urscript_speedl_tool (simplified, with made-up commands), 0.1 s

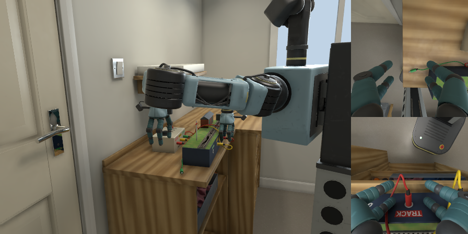R 240 381 1204, 0 100 0, -34 1 -94, 54, tips 19 -35 117, 19 35 118, -19 35 118, -19 -35 118. L -63 279 918, 0 100 0, 33 0 94, 67, tips 19 42 131, 19 -42 131, -19 -42 131, -19 42 131. Base. Camera 418, -1 21 98, 100 3 0

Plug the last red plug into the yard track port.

right: speedl(in_tool([0.013, 0.001, -0.092, 0.00, 0.00, 0.00]), a=5)
right: rq_move(146)
right: set_thumb([0.000, 0.056, -0.054])
right: set_index([0.000, -0.050, -0.046])
right: set_middle([0.000, -0.059, -0.045])
right: set_ring([0.000, 0.054, -0.045])
left: speedl(in_tool([0.000, 0.000, 0.000, 0.00, 0.00, 0.00]), a=5)
left: rq_move(101)
left: set_thumb([0.000, 0.000, 0.000])
left: set_index([0.000, 0.000, 0.000])
left: set_middle([0.000, 0.000, 0.000])
left: set_ring([0.000, 0.000, 0.000])
set_base([0.000, 0.000, 0.00])
